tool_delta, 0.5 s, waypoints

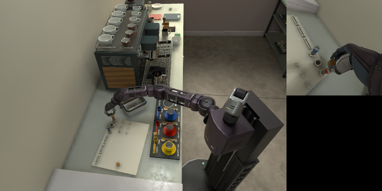R -317 1113 841, 0 100 -1, -98 0 -19, 18, tips 13 24 104, 20 55 105, 5 55 105, -9 35 47, -18 35 43. Base. Camera 1208, -6 74 67, 100 8 0

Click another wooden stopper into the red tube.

R477500504501499507485t501514496i499494498m500492497r500500500l501499501 B500500500
